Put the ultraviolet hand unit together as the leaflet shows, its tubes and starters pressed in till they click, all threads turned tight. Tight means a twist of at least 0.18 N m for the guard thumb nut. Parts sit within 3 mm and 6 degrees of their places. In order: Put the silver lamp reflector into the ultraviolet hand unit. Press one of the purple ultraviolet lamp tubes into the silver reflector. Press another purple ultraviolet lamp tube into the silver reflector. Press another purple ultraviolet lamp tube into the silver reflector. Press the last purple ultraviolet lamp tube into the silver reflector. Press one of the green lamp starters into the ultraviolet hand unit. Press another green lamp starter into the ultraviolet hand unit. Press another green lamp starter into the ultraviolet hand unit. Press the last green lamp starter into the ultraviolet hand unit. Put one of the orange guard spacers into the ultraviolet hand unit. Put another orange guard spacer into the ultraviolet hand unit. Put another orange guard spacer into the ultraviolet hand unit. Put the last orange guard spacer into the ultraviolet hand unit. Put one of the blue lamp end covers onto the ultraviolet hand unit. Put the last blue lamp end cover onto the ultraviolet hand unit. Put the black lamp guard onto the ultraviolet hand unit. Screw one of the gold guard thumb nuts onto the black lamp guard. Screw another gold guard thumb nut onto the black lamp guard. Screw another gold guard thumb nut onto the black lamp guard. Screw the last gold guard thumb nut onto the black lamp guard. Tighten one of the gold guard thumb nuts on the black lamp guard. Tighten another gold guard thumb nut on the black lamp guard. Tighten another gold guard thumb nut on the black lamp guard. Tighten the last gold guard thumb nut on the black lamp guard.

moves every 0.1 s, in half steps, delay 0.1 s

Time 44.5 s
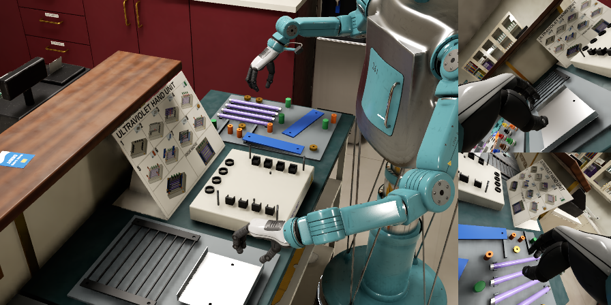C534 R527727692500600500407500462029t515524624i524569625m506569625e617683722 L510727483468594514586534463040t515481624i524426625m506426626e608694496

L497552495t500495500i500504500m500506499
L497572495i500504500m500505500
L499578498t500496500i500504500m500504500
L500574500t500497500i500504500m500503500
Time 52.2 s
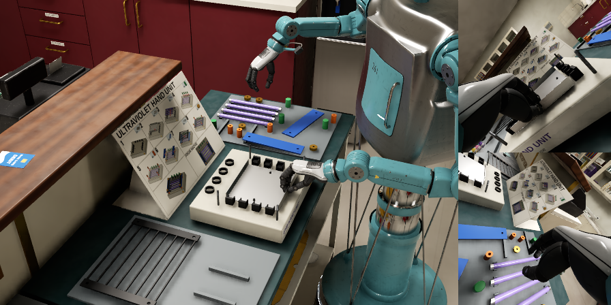C534 R527727692500600500407500462029t515524624i524569625m506569625e617683722 L540747569454588512583547469000t515459623i523448625m506447626e649715531

R460502503500452500500t501508499m500496499 Lt499500500i500501500m500501500
R441502505500432500500t500502500i500500501m500498500 Lt500501500i500499500m500499500
R436504503500422500500t500503499i500499500m500498500 Lt500501500i499499500m500498500
R437514508500426502500t501513496i499493498m500494498 Lt500501499i499498499m500498499
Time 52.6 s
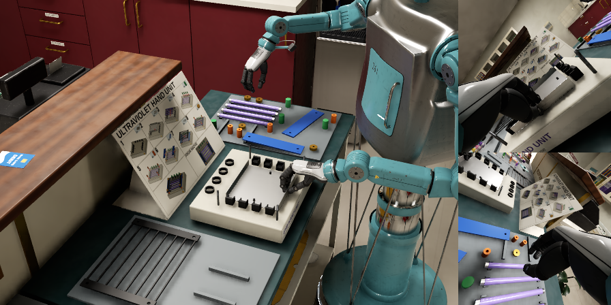C534 R520728693501600500422501437022t516529624i524567625m506566625e606677726 L540747569454588512583547470000t515461624i524447626m507446626e649715531

R445532507500436502500t500502500i500497500m500499500 L500498500t500499499i500500499m500501499
R463558501500456502500t500507498i500496499m500497499 L500488500t500504500i500493500m500495500
R480576497500476502500t499492502i501503501m500503501 L500472500t500512500i500488500m500489500
R494580499500490500500 L500448498t501516500i500488500m500488499
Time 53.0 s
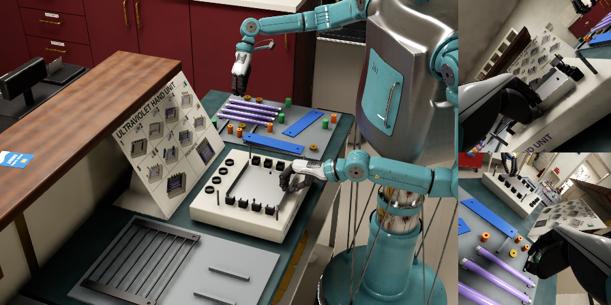C534 R509735694501600500458500409013t516535623i523563625m506563624e586678721 L540746569454588512583548470003t515463623i523445625m507444626e650715531

R498570500 L499428494500500498500t500504501i500498500m500498500
R500542500t500497501 L498418465499496494500t500503501i501497500m500497500
L499422428498492489500t500501500i500496500m500496500
R500500500 L500444397497488485500i500495500
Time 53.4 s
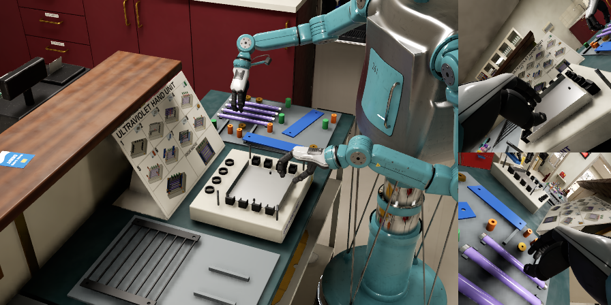C534 R508749693501600500462500408021t515529624i524565625m506565625e582685715 L540732566455589511584546471023t515473624i523436625m507436625e648715529

L498468378496486483500t500502500
L500482370496486481500
L506484370498486481500
L518482371498484481500
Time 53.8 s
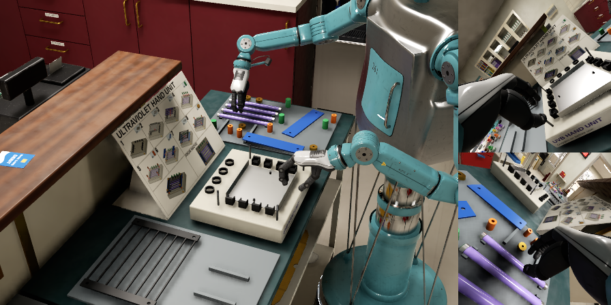C534 R508749693501600500462500408022t515528624i524565625m506565625e583685715 L540724542465594506591535478030t515476624i523431625m507431625e644711513

L530482373498484481500
L544484377498486481500e531454438
L555484381498486481500
L566484388498486481500
